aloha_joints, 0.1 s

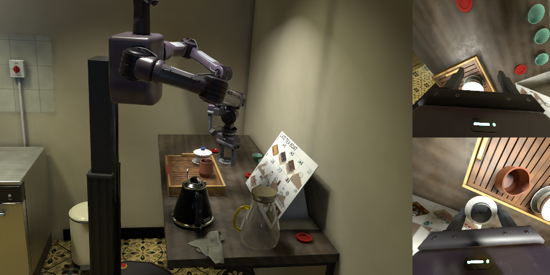R joints 77 9 -103 82 -73 -11 123, 444 10 991, 1 0 -100, -63 77 0, 71. L joints 92 67 -111 114 -72 -7 26, 396 301 1052, 0 0 -100, 94 -35 0, 79. Torso joints 929. Base. Camera 379 -1665 1640, -2 95 -31, 100 4 6
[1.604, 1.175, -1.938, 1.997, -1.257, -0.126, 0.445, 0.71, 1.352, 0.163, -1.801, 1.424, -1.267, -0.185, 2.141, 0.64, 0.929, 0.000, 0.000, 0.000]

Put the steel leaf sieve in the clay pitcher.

[1.606, 1.175, -1.937, 1.997, -1.259, -0.125, 0.446, 0.71, 1.455, 0.142, -1.855, 1.612, -1.272, -0.131, 2.349, 0.57, 0.928, 0.000, 0.000, -0.001]
